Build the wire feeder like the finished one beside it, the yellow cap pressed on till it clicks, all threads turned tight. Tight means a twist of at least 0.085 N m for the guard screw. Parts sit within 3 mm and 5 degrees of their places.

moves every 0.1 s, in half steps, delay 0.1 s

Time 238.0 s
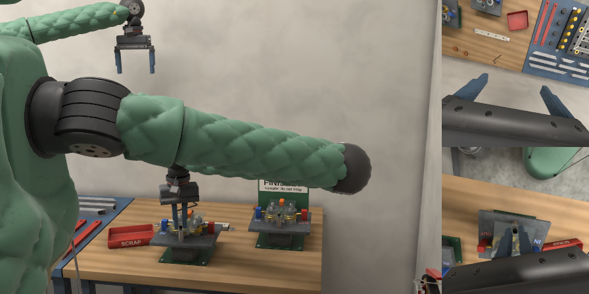C515 R464653588500600500408500460014e562584511 L421551690500600500402500519110e310520631

R496498498501384498500
R498496499500386500500
R497496497500384500500e498484514
R497496497500386500500
R496496498501384498500
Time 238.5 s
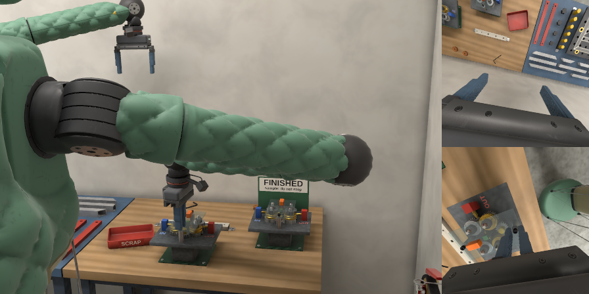C515 R464653588500600500488500401014e563580513 L421551690500600500402500519110e310520631

R498498499501386498500
R499498497500386500500e498484514
R499498497500388500500
R498496499501386498500
R497496497501384498500
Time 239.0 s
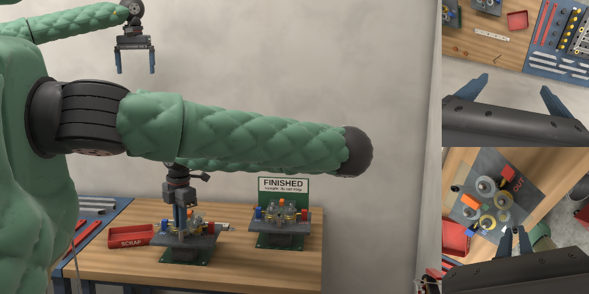C515 R464653588500600501579500438014e563576514 L421551690500600500402500519110e310520631

R497496497500386500500
R499496497500386500500e499482513
R498496499501388498500
R496498498501384498500
R497498497498390499500
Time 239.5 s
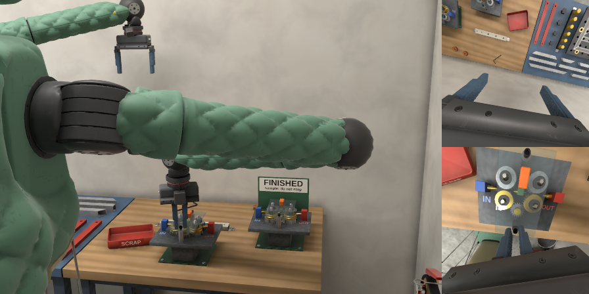C515 R464653588500600501594500535014e564572516 L421551690500600500402500519110e310520631

R499496497500422500500
R498496499500468500500
hold
R496498498500500500500
hold
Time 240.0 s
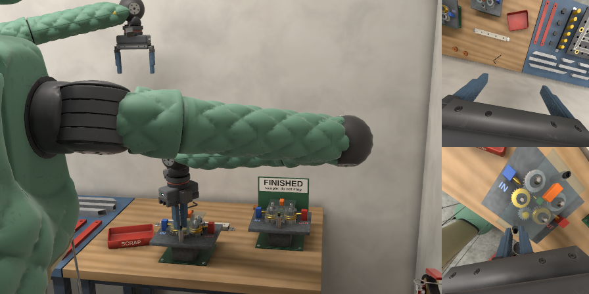C515 R464653588500600500576500565014e564571517 L421551690500600500402500519110e310520631

R497498497500500500486
hold
hold
hold
R497496497500504500500
R496496498500538500500
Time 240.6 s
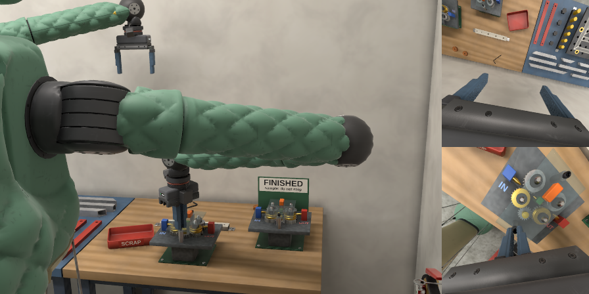C515 R464653588500600500577500564009e564572516 L421551690500600500402500519110e310520631

R496496498500580500500e495510507
R496496498500606500500
R496496498500614500500
R498496499500616500500
R498496499500616500500e497514501
